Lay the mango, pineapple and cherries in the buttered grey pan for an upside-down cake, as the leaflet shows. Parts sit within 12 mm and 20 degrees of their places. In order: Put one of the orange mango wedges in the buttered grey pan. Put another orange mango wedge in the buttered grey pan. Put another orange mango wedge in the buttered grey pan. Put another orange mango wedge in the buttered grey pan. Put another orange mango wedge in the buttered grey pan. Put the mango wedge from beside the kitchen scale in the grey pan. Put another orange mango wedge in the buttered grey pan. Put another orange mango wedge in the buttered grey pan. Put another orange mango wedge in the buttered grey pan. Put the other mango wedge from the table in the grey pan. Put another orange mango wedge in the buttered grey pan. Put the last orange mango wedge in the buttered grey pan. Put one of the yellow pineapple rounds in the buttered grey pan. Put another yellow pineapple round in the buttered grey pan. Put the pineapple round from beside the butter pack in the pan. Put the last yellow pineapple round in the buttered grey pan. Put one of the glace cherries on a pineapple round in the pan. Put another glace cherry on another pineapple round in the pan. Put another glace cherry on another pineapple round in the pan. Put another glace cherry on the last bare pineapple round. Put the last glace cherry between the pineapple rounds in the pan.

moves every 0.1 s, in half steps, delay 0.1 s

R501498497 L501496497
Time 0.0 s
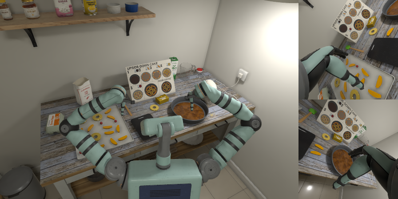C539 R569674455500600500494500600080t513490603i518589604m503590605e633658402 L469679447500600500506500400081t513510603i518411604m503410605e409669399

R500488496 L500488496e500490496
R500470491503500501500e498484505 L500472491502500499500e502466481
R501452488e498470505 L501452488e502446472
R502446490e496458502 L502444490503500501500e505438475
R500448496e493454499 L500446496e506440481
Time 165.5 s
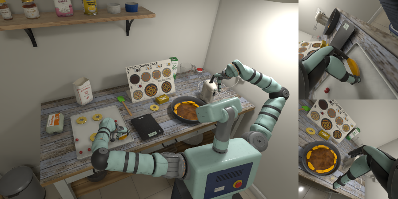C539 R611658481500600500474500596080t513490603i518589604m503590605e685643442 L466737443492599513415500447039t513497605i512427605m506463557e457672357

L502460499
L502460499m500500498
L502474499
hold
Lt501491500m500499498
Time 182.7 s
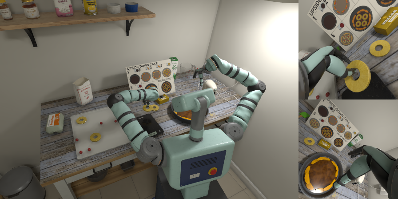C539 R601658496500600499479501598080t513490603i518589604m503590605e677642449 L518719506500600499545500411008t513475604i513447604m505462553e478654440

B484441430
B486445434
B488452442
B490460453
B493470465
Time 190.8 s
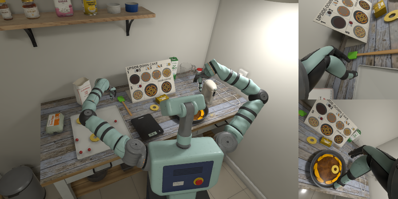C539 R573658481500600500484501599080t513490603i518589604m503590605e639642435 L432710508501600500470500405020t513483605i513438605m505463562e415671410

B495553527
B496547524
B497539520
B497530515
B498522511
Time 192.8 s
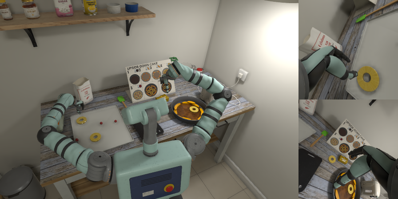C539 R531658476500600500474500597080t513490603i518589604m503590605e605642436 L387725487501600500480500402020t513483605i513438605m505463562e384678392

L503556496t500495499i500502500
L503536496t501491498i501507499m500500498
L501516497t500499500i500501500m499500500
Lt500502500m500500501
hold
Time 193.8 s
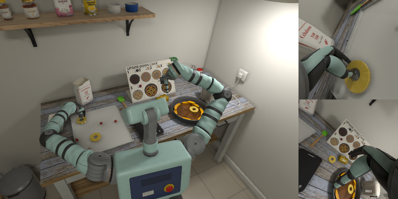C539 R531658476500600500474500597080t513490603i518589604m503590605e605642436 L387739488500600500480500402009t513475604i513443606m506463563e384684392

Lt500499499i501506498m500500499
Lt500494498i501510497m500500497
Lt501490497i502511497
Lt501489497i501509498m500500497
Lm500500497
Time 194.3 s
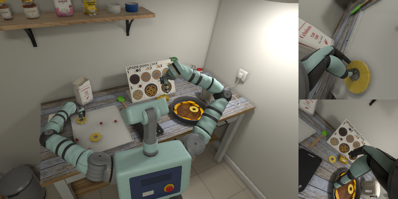C539 R531658476500600500474500597080t513490603i518589604m503590605e605642436 L387740487500600500480500402008t513475604i513447605m506463560e384684392

L503496496
L503490496m500500497
L502480499e504490507
L502466499e504484507
L504454498500502500500m500500498e504482503
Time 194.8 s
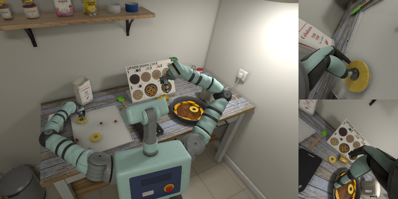C539 R531658476500600500474500597080t513490603i518589604m503590605e605642436 L387737487500600500480500402007t513475604i513446605m506463556e384682392

L510440497500504500500
L522428495500506500500
L547430492500512500500m500500498
L570440492500518500500
L585458491500522500500
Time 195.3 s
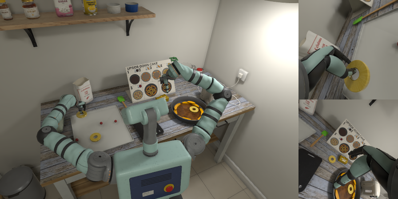C539 R531658475500600500474500597080t513490603i518589604m503590605e605642436 L395721486500600500473500404007t513475604i513446605m506463554e384675391

L593476489500522500500
L597488489499520498500
L597494489499518498500e513490521
L597498487499514498500
L592500487500512500500
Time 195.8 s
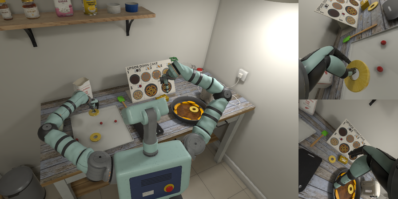C539 R531658476500600500474501597080t513490603i518589604m503590605e605642436 L418717484500600500456500410007t513475604i513446605m506463553e386672393

L578506490500508500500
L561512492499506498500
L533508495
hold
hold
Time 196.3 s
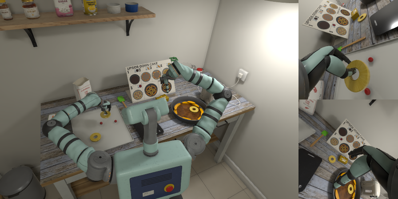C539 R531658476500600500474500597080t513490603i518589604m503590605e605642436 L436719482500600500450500413007t513475604i513446605m506463553e388672398

hold
hold
hold
B500498499
B501491496
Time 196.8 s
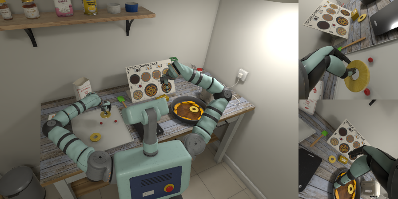C539 R531658476500600500474500597080t513490603i518589604m503590605e605642436 L436719482500600500450500413007t513475604i513446605m506463553e389672398

B501482491
B501472486
B502463481
B502455477
B502448474
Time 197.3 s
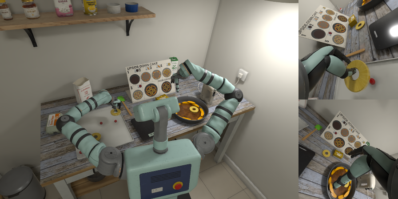C539 R555658479500600500480501598080t513490603i518589604m503590605e627643435 L461719492500600500445500417007t513474604i513446605m506463553e408672411

B503443471
B503438468
B502435467
B502433466
L504494496 B502433466
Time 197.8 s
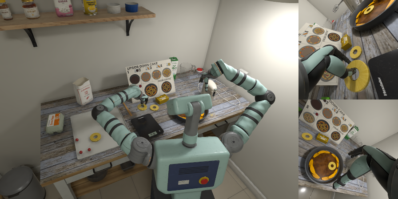C539 R599658483500600499491501600080t513490603i518589604m503590605e660642432 L506719505500600500436500423007t513475604i513446605m506463553e440672428

B502434466
B502437468
B503441470
B503446473
B502453476
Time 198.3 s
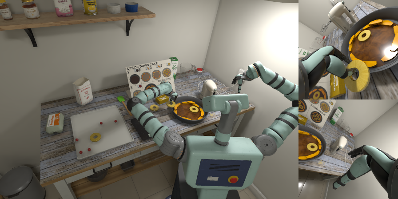C539 R653658480500600500504500600080t513490603i518589604m503590605e711642420 L564719515500600500427500432007t513474604i513446605m506463553e493672449

B501461480
B501469484
B501478489
B501488494
hold
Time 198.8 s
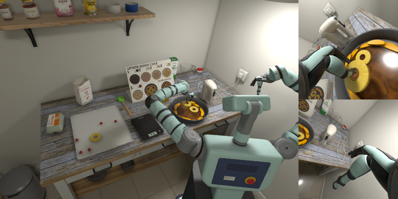C539 R674658476500600500509500600080t513490603i518589604m503590605e727642415 L587719516500600500423500436007t513474604i513446605m506463553e511672454

hold
hold
hold
hold
hold
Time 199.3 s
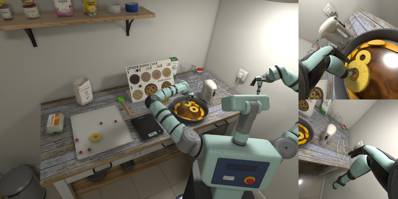C539 R674658477500600500509500600080t513490603i518589604m503590605e729642414 L587719516500600500423500436007t513474604i513446605m506463553e513672454

hold
hold
hold
hold
L481488507
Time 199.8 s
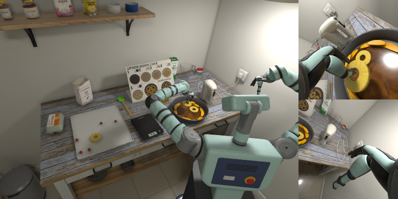C539 R673658477500600500509500600080t513490603i518589604m503590605e729642414 L587719516500600500423500436007t513474604i513446605m506463553e513672454

L464484518
L467490537
L480504555
L517534547500498500500
L548564529
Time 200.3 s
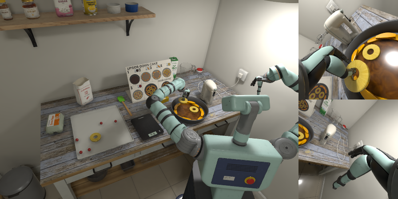C539 R673658477500600500509500600080t513490603i518589604m503590605e729642414 L583721527500600499423500436007t513474604i513446605m506463553e516676457

L540576513503498501500
L519572502
L507556496
L500538496
L500520496
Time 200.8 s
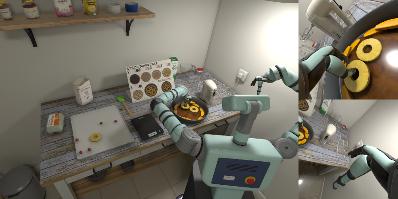C539 R674658477500600500509500600080t513490603i518589604m503590605e729642414 L588739529500600500424500435007t513474604i513446605m506463553e521685461

Le506500504
hold
hold
Lt500493498i501507498m500499500
Lt500498499i500502499m500499500
Lt500501500i500499500m500501500
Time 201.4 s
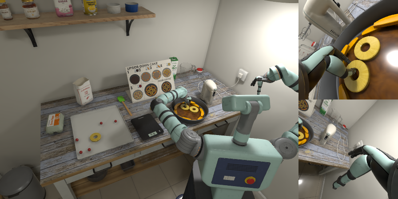C539 R674658477500600500509500600080t513490603i518589604m503590605e729642414 L588739529500600500424500435008t513475604i513446605m506463553e521684461

Lt500501500i500498500m500501500
Lt500501500i500498500
Lt500502500i500497500
Lt500505500i500494500m500500501
Lt500505500i500493500m500500505
Li500494500m500500506
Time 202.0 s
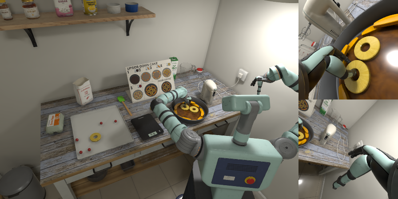C539 R674658477500600500509500600080t513490603i518589604m503590605e729642414 L588740529500600500424500435016t513480604i513441605m506464554e521684461

Li500495501m499499506
L499494498m499500505
L499478498t500501501
L499456498t500502501i500501500
L498434501500498500500
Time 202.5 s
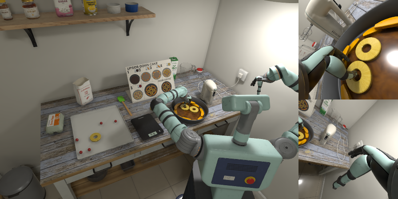C539 R674658477500600500509500600080t513490603i518589604m503590605e729642414 L588735529500600500424500435021t512483605i513436606m505464562e521682461

L498418505500492500500t500501500i500502500
L492416515500480500500m500500501
L488424524500470500500
L485440528500466500500
L483456529500466500500
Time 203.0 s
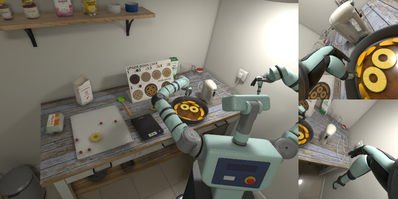C539 R674658477500600500509500600080t513490603i518589604m503590605e729642414 L586715534500600500439500421021t512484605i513437606m505464562e523672460

L480468528501464502500
L479474524503464501500e518476504
L475482521503466501500e514480502
L471486522500466500500e516488505
L468490521500464500500
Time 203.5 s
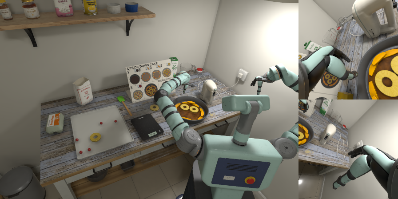C539 R674658477500600500509500600080t513490603i518589604m503590605e729642414 L579710542500600500468500405021t512484605i513437606m505464562e526666461

L464494518501464502500
L458494514501464502500
L453496508502466499500
L442496500500468500500
L434496493501470502500
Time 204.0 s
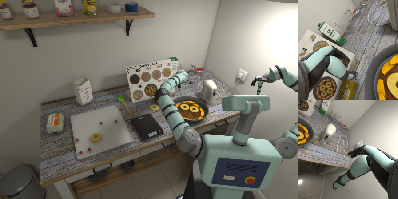C539 R674658477500600500509500600080t513490603i518589604m503590605e729642414 L567709546501600500501500400021t512484605i513437606m505464562e525664459

L438498488501476502500
L451498487500486500500
L472498489500494500500
hold
hold
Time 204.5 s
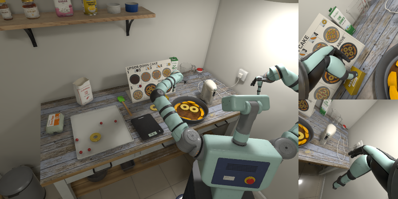C539 R673658477500600500509500600080t513490603i518589604m503590605e729642414 L556709544500600501514501401021t512484605i513437606m505464562e520663456

hold
hold
hold
L498494496
hold
L501496497
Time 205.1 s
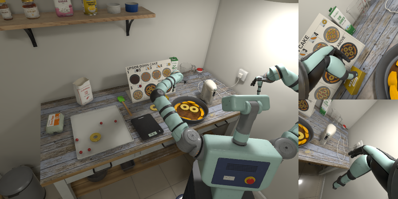C539 R674658477500600500509500600080t513490603i518589604m503590605e729642414 L556709544500600500514500401021t512484605i513437606m505464562e520663456

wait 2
B500500501
B499503511
B496507528
B494510543
B494512549
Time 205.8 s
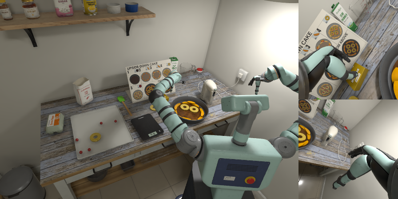C539 R666658480500600499503501600080t513490603i518589604m503590605e722642422 L545709540500600500519500402021t512484605i513437606m505464562e510663447

B494512545
B496509533
B498504516
hold
hold
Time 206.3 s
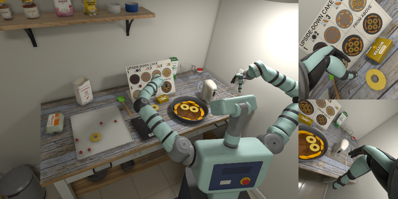C539 R645658482501600500491500600080t513490603i518589604m503590605e711642431 L517709528501600501531500405021t512484605i513437606m505464562e498663435

hold
hold
hold
L498524496
L501552497
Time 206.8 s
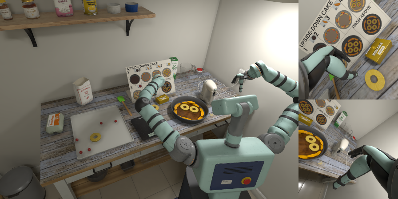C539 R646658482500600500491500600080t513490603i518589604m503590605e712642431 L519710528500600501531501405021t512484605i513437606m505464562e498664435

L499576498
L498590496
L498590496
L501580497t500498500i500503500
L501560497t500496499i500506499m500500499
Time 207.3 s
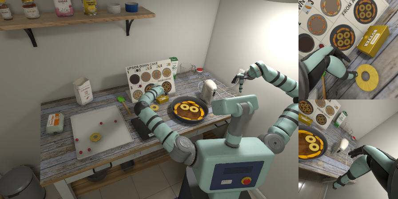C539 R646658483500600500492500600080t513490603i518589604m503590605e712642431 L518730528500600500531500405021t512484605i513437606m505464562e497672437

L501540497t500498500i500502500m500499500e507518510
L501518497
Li500499500m500500501
hold
Lt500498500i500503500
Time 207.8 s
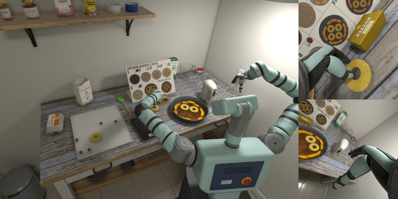C539 R646658482500600500492500600080t513490603i518589604m503590605e712642431 L518740528500600501531501405017t512481604i513440605m505464563e498676438

Lt500492500i500506500
Lt500494500i500507500
Lt500495499i500506499m500500499
Lt501491497i501510497m500500497
Lt501489497i502512497
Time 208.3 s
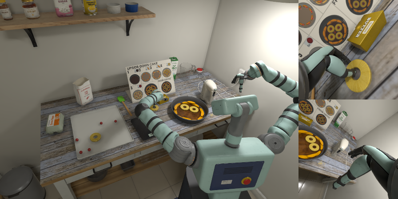C539 R646658483500600500492500600080t513490603i518589604m503590605e711642431 L518740528500600501531501405008t513476604i513445605m505464562e498676438

Lm500500497
Lm500500497
hold
L501492497m500500497
L501482497
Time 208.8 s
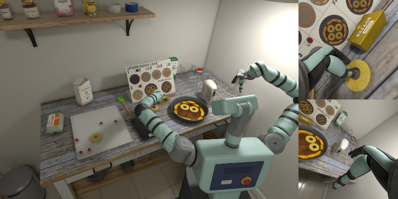C539 R646658483500600500492500600080t513490603i518589604m503590605e712642431 L518740528500600501531501405007t513475604i514447605m505464557e498676438

L501470497
L501462497i501509497m500500498
L501456497
L501458497
L500474496m500499498
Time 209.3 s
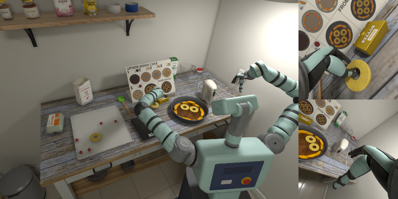C539 R646658483500600500492500600080t513490603i518589604m503590605e712642431 L518732528500600501531501405007t513475604i514447605m505464555e497673437

hold
hold
hold
L507474496
L519452493
L544444485500498500500
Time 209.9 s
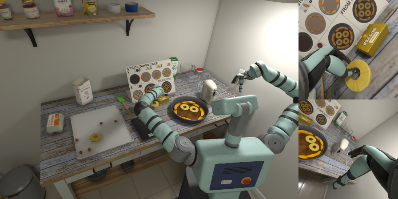C539 R646658483500600500492500600080t513490603i518589604m503590605e712642431 L519727528500600501531501405008t513475604i514447605m505463553e497669436

L570446478
L589460473498496501500e532466515
L602476471498494501500
L606486469500494500500
L606496469499494498500
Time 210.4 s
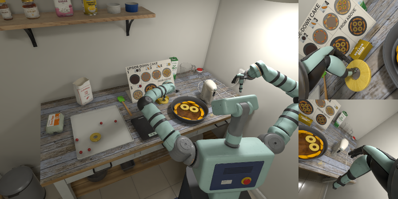C539 R646658483500600500492500600080t513490603i518589604m503590605e712642431 L542717521500600501535501406007t513475604i514447605m505463553e506661440

L605506468499494498500
L601518469500492500500
L591536472500492500500
L578556477498494501500e564514533
L548568485499496498500
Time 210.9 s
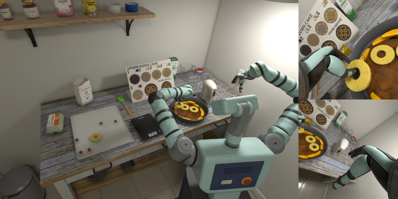C539 R647658483500600500492500600080t513490603i518589604m503590605e711642431 L569724513500600500541500409007t513475604i514447605m505463553e522660448

L521570492
L504558496500500500500
L498538496500500500500
L498518496
hold
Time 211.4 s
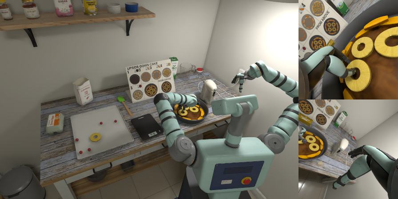C539 R646658483500600500492500600080t513490603i518589604m503590605e712642431 L574739512500600500542500409007t513475604i514447605m505463553e525667452

Lt502490497
hold
Lt501493498i500506498
Lt500498499i500502499
Lt499501500i500499500
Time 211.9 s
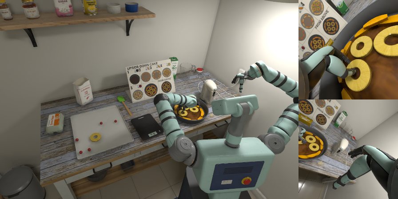C539 R647658483500600500492500600080t513490603i518589604m503590605e712642431 L574739512500600500542500409008t513475604i513447605m505463553e525667452

Lt499501500i500499500
Lt500502500i501498500
Lt500502500i500497500
Lt500505500i500494500m500500501
Lt500506500i499493500m500501505
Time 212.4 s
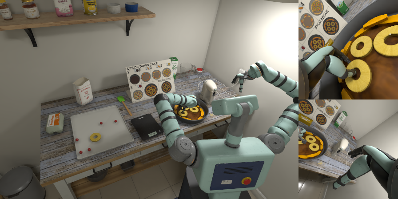C539 R647658483500600500492500600080t513490603i518589604m503590605e712642431 L574740512500600500542500409012t513478604i514444605m505463553e525667452

Lt500506500i499493500m500501506
Lt500505501i499494501m500501506
L498494496t500502500m500500505
L498476496t500498500
L497452499t500495500i500502500
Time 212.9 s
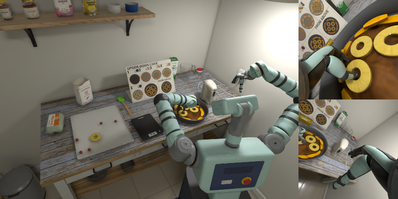C539 R647658483500600500492500600080t513490603i518589604m503590605e712642431 L574739512500600500542500409022t513484605i512436606m505464561e525666451

L486430498t500496500
L471418496t500499500
L442424496t500503500
L414442494500498500500
L397462491
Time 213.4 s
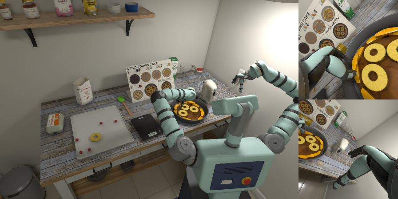C539 R647658483500600500491500600080t513490603i518589604m503590605e712642431 L564721512500600500542500409019t513482604i513438606m505464562e514657444

L392478489
L391490488e436500452
L391494483499498503500e440506452
L392496480e440512447
L393498478500498500500
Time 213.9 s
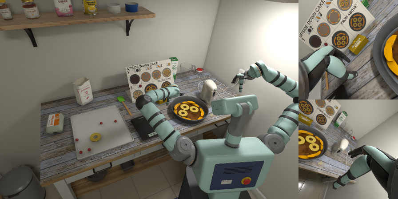C539 R646658483500600500492500600080t513490603i518589604m503590605e712642431 L534717509500600500543500410020t513484604i513438606m505464562e495658429

L394498475
L394496471500496500500
L394496468
L398496466
L398498462498498501500
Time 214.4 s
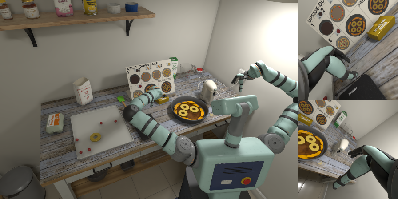C539 R646658483500600500491500600080t513490603i518589604m503590605e712642431 L507717503501600500545500411020t513484604i513438606m505464562e483661415

L397498460500496500500
L400496456501496502500
L402496453
L403496450500496500500
L404496447
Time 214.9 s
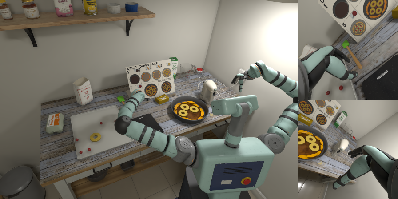C539 R646658483500600500491500600080t513490603i518589604m503590605e711642431 L476717490500600500547500412020t513484604i513438606m505464562e475664394

L405496445500496500500
L407496444
L410498440498496501500
L412496437
L414496436501496502500
